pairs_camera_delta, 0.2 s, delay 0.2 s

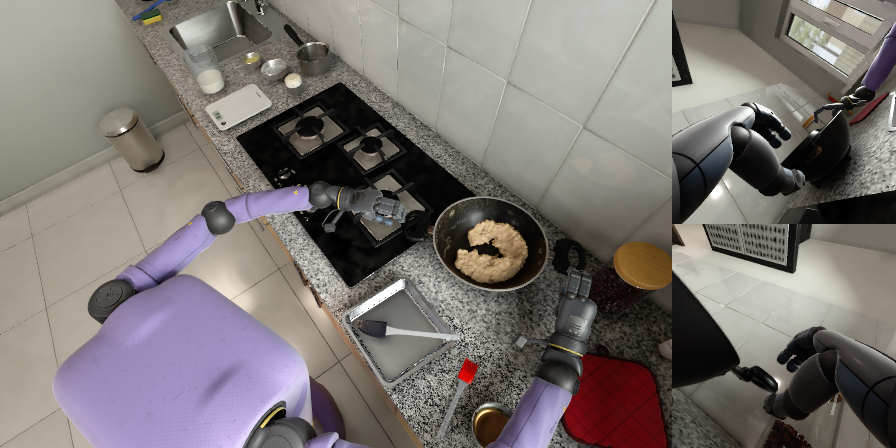R 503 127 796, 46 -57 68, 1 -76 -65, 43, tips 16 11 105, 26 69 106, 7 69 106. L 146 -14 935, 86 42 28, -41 26 88, 43, tips 17 -11 105, 26 -69 107, 7 -69 107. Camera 891, -12 -54 -83

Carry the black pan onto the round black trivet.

R: position x=-21 y=+3 z=-52 rotation rx=+0.0 ry=-0.1 rz=-0.1 grip=-1 thumb thumb_x=+0 thumb_y=+0 thumb_z=+0 index index_x=+0 index_y=+0 index_z=+0 middle middle_x=+0 middle_y=+0 middle_z=+0 | L: position x=-38 y=-29 z=-28 rotation rx=+0.0 ry=+0.0 rz=+0.2 grip=-1 thumb thumb_x=+0 thumb_y=+0 thumb_z=+0 index index_x=+0 index_y=-1 index_z=+0 middle middle_x=+0 middle_y=+0 middle_z=+0
